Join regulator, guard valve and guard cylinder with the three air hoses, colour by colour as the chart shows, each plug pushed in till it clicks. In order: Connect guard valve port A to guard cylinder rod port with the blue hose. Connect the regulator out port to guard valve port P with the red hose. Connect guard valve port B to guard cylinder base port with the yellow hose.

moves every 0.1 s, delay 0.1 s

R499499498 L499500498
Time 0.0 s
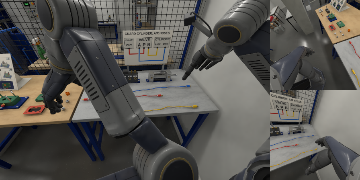C539 R555555350479595521564497576096t515488623i521606624m504606625r487607622l472604602e607551294 L452559317516595527595477522096t515512623i521394624m504394625r487393622l472396602e510557268 E491540

L498500498
L495500499500498501500
R499499499 L491500499501496504500e500502500
L486501499502493507500e501503498
L480501499502491509500e501505499
L475501499502489512500e501507499
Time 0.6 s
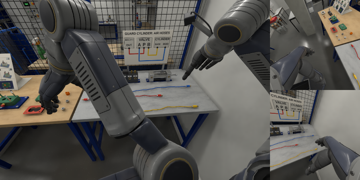C539 R555555350479595521564497576096t515488623i521606624m504606625r487607622l472604602e607551294 L447559317507595530594484529096t515512623i521394624m504394625r487393622l472396602e510559268 E491540

L470499498503488515500e501506498
L467497497504487518500e502509497
L465493497505486521500e502511497
L464489497506487525500e501511497
L464484498506489528500e501513497
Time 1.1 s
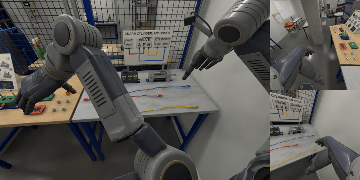C539 R555555350479595521564497576096t515488623i521606624m504606625r487607622l472604602e607551294 L431558317473590534587508549096t515512623i521394624m504394625r487393622l472396602e511562267 E491540

L466480500506492530500e500514498
L470476504506495532500e501514496
L476473509506500533500e501515495
L484472515504505533500e500517496
L492473522502509533500e499516497
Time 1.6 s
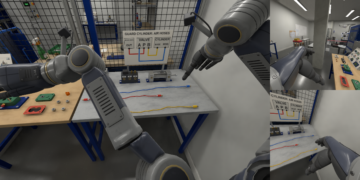C539 R555555350479595521564497576096t515488623i521606624m504606625r487607622l472604602e607551294 L411543320424552538563548561096t515512623i521394624m504394625r487393622l472396602e511570265 E491540

L499477530499514531500e500517495
L507484537495519529500e498517497
L514493542490522526500e497519497
L518502545484523523500e496518499
L520511544478521520500e495518500
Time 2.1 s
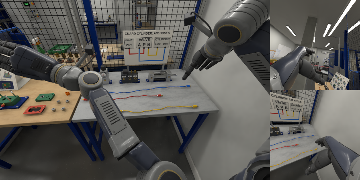C539 R555555350479595521564497576096t515488623i521606624m504606625r487607622l472604602e607551294 L414533341423514562544582536096t515512623i521394624m504394625r487393622l472396602e510579263 E491540

L520520541473518519500e494518502
L517527536468515518500e492518504
L511533530464510518500e492515506
L505536521463506519500e491514507
L499539513462503519500
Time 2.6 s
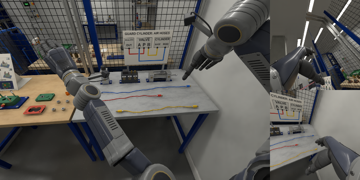C539 R555555350479595521564497576096t515488623i521606624m504606625r487607622l472604602e607551294 L424546361435527571518596480096t515512623i521394624m504394625r487393622l472396602e508585264 E491540

L491544504460500517500e490514508
L487545497462499513500e489513508
L484545489465498509500e491510507
L481546483468496505500e492508506
L481545479471494501500e493507506
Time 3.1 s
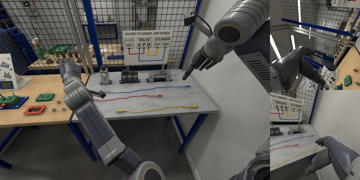C539 R555555350479595521564497576096t515488623i521606624m504606625r487607622l472604602e607551294 L418573361424551541494557418096t515512623i521394624m504394625r487393622l472396602e502594268 E491540

L483542476474493498500e494504505
L484539473478493496500e495503505
L486534472481492495500e496502504
L489528474484492495500e496502504
L492522477487493495500e496502504
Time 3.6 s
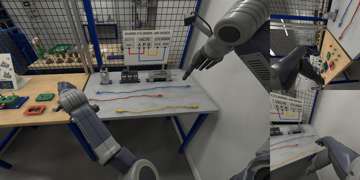C539 R555555350479595521564497576096t515488623i521606624m504606625r487607622l472604602e608551294 L410593347423564508506519402096t515512623i521394624m504394625r487393622l472396602e500596269 E491540

L493518480489494496500e496502504
L494512484492495497500e497501503
L497508489495496498500
L498503494
hold
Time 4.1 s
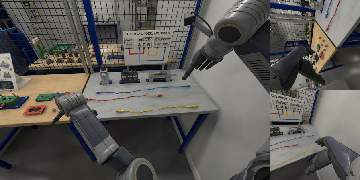C539 R555555350479595521564497576096t515488623i521606624m504606625r487607622l472604602e608551294 L407602337428568488517501401096t515512623i521394624m504394625r487393622l472396602e498597270 E491540

L499499499500500499500
hold
L499500499
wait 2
L499499498
L498499497
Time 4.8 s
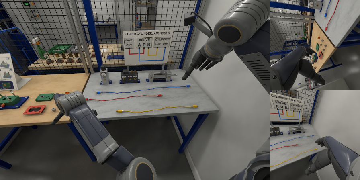C539 R555555350479595521564497576096t515488623i521606624m504606625r487607622l472604602e608551294 L407603337428568487517500402096t515512623i521394624m504394625r487393622l472396602e498597271 E491540

L499500498
hold
hold
hold
L499499499e490514500
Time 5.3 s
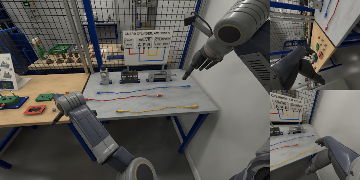C539 R555555350479595521564497576096t515488623i521606624m504606625r487607622l472604602e608551294 L407603337428568487517500402096t515512623i521394624m504394625r487393622l472396602e498597271 E491540

Le479528500
Le473532500
Le472530500
Le471526501
Le470524501
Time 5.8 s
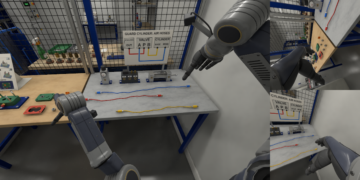C539 R555555350479595521564497576096t515488623i521606624m504606625r487607622l472604602e608551294 L407603337428568487517500402096t515512623i521394624m504394625r487393622l472396602e485612271 E491540

Le470521500
Le470518500
Le471515501
L498501498
Le492504500
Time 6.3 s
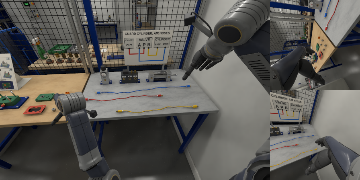C539 R555555350479595521564497576096t515488623i521606624m504606625r487607622l472604602e608551294 L407603337428568487517500402096t515512623i521394624m504394625r487393622l472396602e472620271 E491540

L500499499
hold
hold
hold
R498498499501499500500
R495495501503498500500
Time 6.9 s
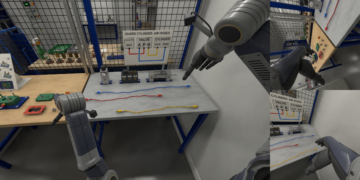C539 R555555350478595522564497577096t515488623i521606624m504606625r487607622l472604602e608551293 L407603337428568487517500402096t515512623i521394624m504394625r487393622l472396602e470621271 E491540

R490491503505495499500e494505509
R485485505507492499500e490509515
R481480507510490499500e487509517
R477475508513488499500e484510519
R475471507515487500500e480514522
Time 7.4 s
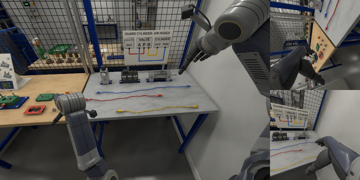C539 R547546354476591533551483584096t515488623i521606624m504606625r487607622l472604602e602555301 L407603337428568487517500402096t515512623i521394624m504394625r487393622l472396602e470621271 E491540

R474466507517486500500e476518525
R475462506519487500500e470519527
R477460505521488500500e465520526
R482460504522490501500e461524525
R488461503521492501500e457524523
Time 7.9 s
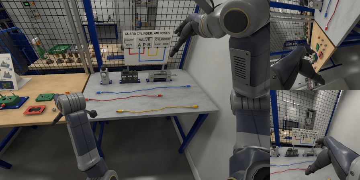C539 R534525359465575556531453583096t515488623i521606624m504606625r487607622l472604602e585565315 L407603337428568487517500402096t515512623i521394624m504394625r487393622l472396602e470621271 E491540

R495465503520495502500e450526521
R502471505518498502500e446526517
R510480508516502502500e444525511
R518489513513505500500e442526506
R525499517510507496500e441525501
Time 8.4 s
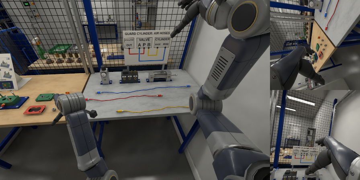C539 R536511363462555574530432566096t515488623i521606624m504606625r487607622l472604602e563575322 L407603337428568487517500402096t515512623i521394624m504394625r487393622l472396602e470621271 E491540

R529512522506510492500e443523495
R531527524501512489500e446522490
R530541525496512486500e448521485
R527553524491512483500e450520481
R523564520486512481500e453519477
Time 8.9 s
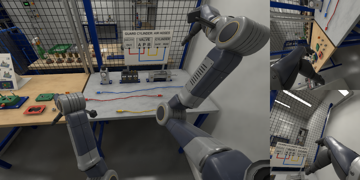C539 R555528377490561579526425561096t515488623i521606624m504606625r487607622l472604602e528588317 L407603337428568487517500402096t515512623i521394624m504394625r487393622l472396602e470621271 E491540

R519571514482511478500e457518475
R516574508480508476500e462517473
R512575502478505474500e466515472
R509572495476503474500e470513472
R508567490476500474500e475511473
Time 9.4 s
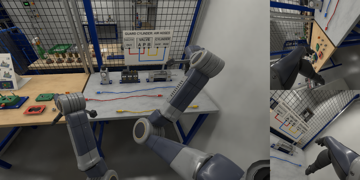C539 R565569380531581550506446584096t515488623i521606624m504606625r487607622l472604602e508597303 L407603337428568487517500402096t515512623i521394624m504394625r487393622l472396602e470621271 E491540

R507560487477498475500e479510474
R506552485479497477500e482510475
R505544484481496479500e486508478
R504536484483496481500e489507481
R503528486485496484500e492505485
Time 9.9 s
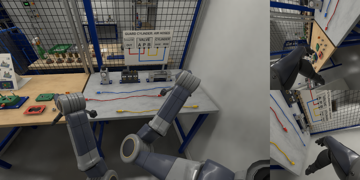C539 R569596372562575522485484598096t515488623i521606624m504606625r487607622l472604602e499602290 L407603337428569487517500402096t515512623i521394624m504394625r487393622l472396602e470621271 E491540

R503521489488497488500e494503489
R502514492492498492500e496502492
R501507495496498496500e498501496
R501502497498499498500
hold
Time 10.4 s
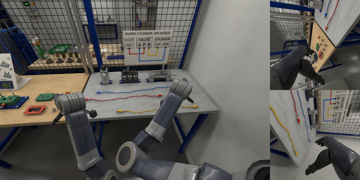C539 R570603368572568515479500598096t515488623i521606624m504606625r487607622l472604602e497603286 L407603337428569487517500402096t515512623i521394624m504394625r487393622l472396602e470621271 E491540

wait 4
R500499498
hold
hold
hold
R500499499e505505501
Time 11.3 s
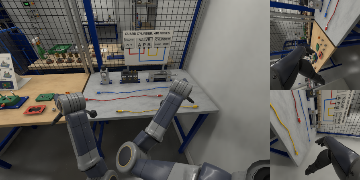C539 R570603368572568515479500598096t515488623i521606624m504606625r487607622l472604602e497603286 L407603337428569487517500402096t515512623i521394624m504394625r487393622l472396602e470621271 E491540

Re516517502
Re525524502
Re529525502
Re530522502
Re530520502
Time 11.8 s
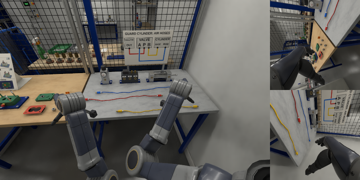C539 R570602368572568515480500598096t515488623i521606624m504606625r487607622l472604602e509615286 L407603337428569487517500402096t515512623i521394624m504394625r487393622l472396602e470621271 E491540

Re530517503
Re529515503
Re529512503
Re526509502
hold
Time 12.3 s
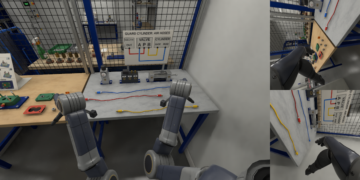C539 R570602368572568515480500598096t515488623i521606624m504606625r487607622l472604602e525622287 L407603337428569487517500402096t515512623i521394624m504394625r487393622l472396602e470621271 E491540

hold
hold
B501499500
B506497499
B515493497
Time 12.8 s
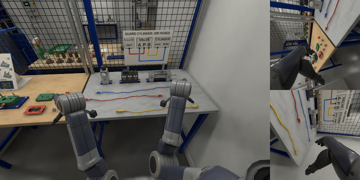C539 R570602368572568515479500598096t515488623i521606624m504606625r487607622l472604602e526623288 L407603337428569487517500402096t515512623i521394624m504394625r487393622l472396602e470621272 E491540

B526488495
B535484494
B542480493
B547478491
B551476490
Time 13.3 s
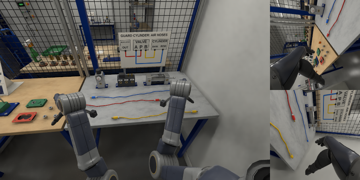C539 R570603368572568515479500598096t515488623i521606624m504606625r487607622l472604602e527623290 L407603337428569487517500401096t515512623i521394624m504394625r487393622l472396602e471621274 E491540

B554474490
B555474490
B554475490
B551476491
B546478492
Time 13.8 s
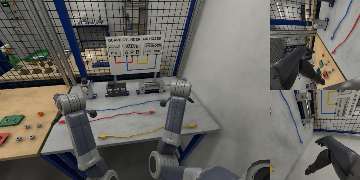C539 R570603368572568515479500598096t515488623i521606624m504606625r487607622l472604602e526623290 L407603337428568487517500402096t515512623i521394624m504394625r487393622l472396602e471621273 E491540

B539481493
B532485494
B524489496
B514494497
hold
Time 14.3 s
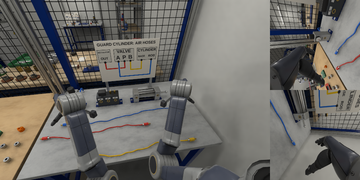C539 R570603367572568515479500598096t515488623i521606624m504606625r487607622l472604602e525623286 L407603336428568487517500402096t515512623i521394624m504394625r487393622l472396602e470621270 E491540

hold
hold
hold
hold
hold
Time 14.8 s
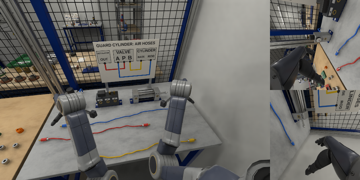C539 R570602368572568515479500598096t515488623i521606624m504606625r487607622l472604602e526623288 L407603337428569487517500402096t515512623i521394624m504394625r487393622l472396602e470621271 E491540

hold
hold
hold
hold
E503504
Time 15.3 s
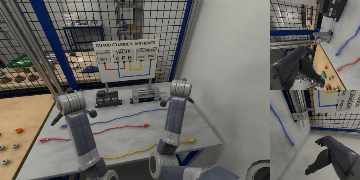C539 R570602368572568515479500598096t515488623i521606624m504606625r487607622l472604602e526623287 L407603337428569487517500402096t515512623i521394624m504394625r487393622l472396602e470621271 E491540

E515520
E531540
E539550
E532541
hold
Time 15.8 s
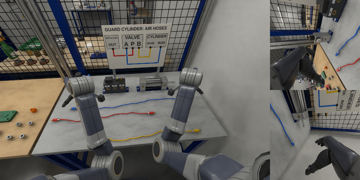C547 R584600361573568508489500599096t515488623i521606624m504606625r487607622l472604602e531620286 L418600347427568495507500400096t515512623i521394624m504394625r487393622l472396602e474619275 E496547

hold
hold
hold
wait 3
Li499500500m500504500
Li498500500m500524497r500516501l500505502
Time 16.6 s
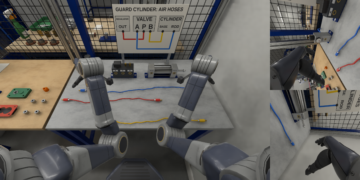C551 R592599357573568503496500600096t515488623i521606624m504606625r487607622l472604602e534619285 L426599353427569499501500400096t515512623i521394624m504395625r487393622l472396602e477617277 E500552

Li496500500m501551480r500544493l502529507
Li495500500m502555456r502562465l506558491
Lm502534457r503548448l507558463
Lm501512473r502520457l505533455
Lr501504481l501507467
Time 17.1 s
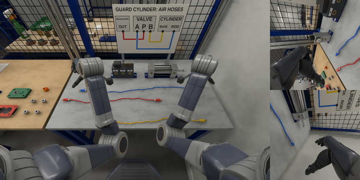C551 R592599357573568503496500600096t515488623i521606624m504606625r487607622l472604602e534619285 L426599353427569499501500400071t515512623i515396624m506455580r490460574l479462573e477617277 E500552

Lm500501495r500500496l500500489
Lr500500498l501500498
Ri499500500m500496500 Lr500499496l500500498
Ri498500500m500476497r500484501l500495502 Lr500500498
Ri496500500m501449480r500456492l502471507 Lr500500498l500500498
